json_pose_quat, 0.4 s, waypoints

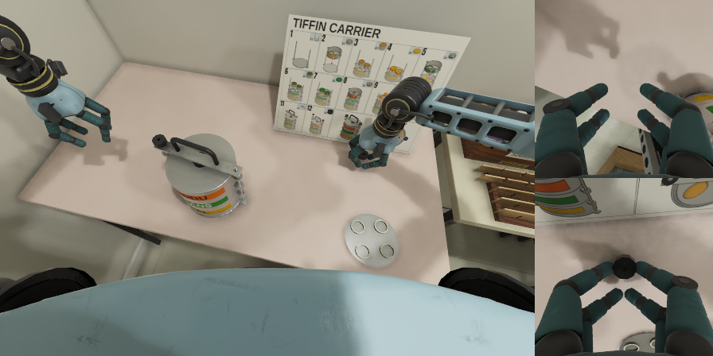R 450 -270 33, 0 0 -100, -29 -96 0, 22, tips 19 -19 131, 19 20 131, -19 8 128, -19 -9 128. L 442 400 161, 0 0 -100, 25 -97 0, 37, tips 19 26 131, 19 -26 131, -19 -27 131, -19 26 131. Base. Head 0 63. Camera 117 0 574, 45 0 -89, 0 -100 0
{"right": {"position": [0.450, -0.270, 0.033], "rotation": [0.001, 0.989, -0.145, 0.000], "gripper": 0.022, "thumb": [0.019, -0.019, 0.131], "index": [0.019, 0.020, 0.131], "middle": [-0.019, 0.008, 0.128], "ring": [-0.019, -0.009, 0.128]}, "left": {"position": [0.442, 0.400, 0.161], "rotation": [0.001, -0.992, -0.126, 0.001], "gripper": 0.037, "thumb": [0.019, 0.026, 0.131], "index": [0.019, -0.026, 0.131], "middle": [-0.019, -0.027, 0.131], "ring": [-0.019, 0.026, 0.131]}, "base": [0.000, 0.000, 0.000], "head": [0.000, 1.098]}

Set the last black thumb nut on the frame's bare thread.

{"right": {"position": [0.433, -0.209, 0.089], "rotation": [0.001, 0.997, 0.075, 0.000], "gripper": 0.008, "thumb": [0.019, -0.016, 0.130], "index": [0.019, 0.017, 0.130], "middle": [-0.019, 0.015, 0.130], "ring": [-0.019, -0.015, 0.130]}, "left": {"position": [0.441, 0.401, 0.161], "gripper": 0.036, "index": [0.019, -0.027, 0.131], "middle": [-0.019, -0.026, 0.131], "ring": [-0.019, 0.027, 0.131]}, "head": [-0.001, 1.095]}
